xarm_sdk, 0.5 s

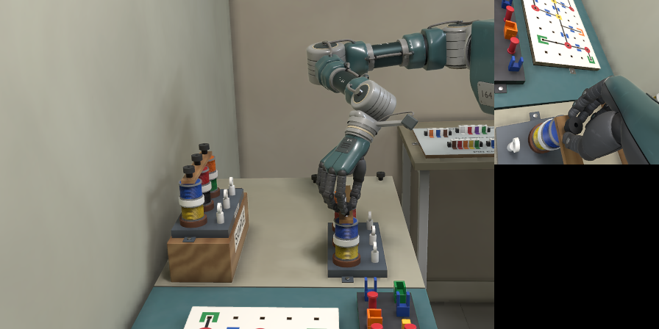R 554 63 145, 3 1 -100, 95 32 3, 20, tips 15 28 124, 21 63 126, 4 64 125, -12 57 122, -28 60 109. Base. Camera 1220 1091 620, -38 -87 -30, -91 42 -6
arm.set_servo_cartesian([554.3, 62.6, 145.3, 178.4, 0.2, 108.6])
arm.set_gripper_position(180)
arm.move_thumb(14.8, 28.2, 124.5)
arm.move_index(21.1, 63.2, 125.6)
arm.move_middle(3.9, 64.0, 125.2)
arm.move_ring(-12.3, 57.4, 121.8)
arm.move_little(-27.8, 59.6, 109.5)
base.move(0.0, 0.0, 0.0)

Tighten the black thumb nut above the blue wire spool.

arm.set_servo_cartesian([554.3, 62.6, 144.8, 178.4, 0.2, 108.6])
arm.set_gripper_position(319)
arm.move_thumb(14.8, 21.0, 124.5)
arm.move_index(21.2, 71.9, 125.6)
arm.move_middle(3.9, 71.7, 125.2)
arm.move_ring(-12.3, 72.8, 121.8)
arm.move_little(-27.3, 73.7, 109.5)
base.move(0.0, -0.2, 0.0)
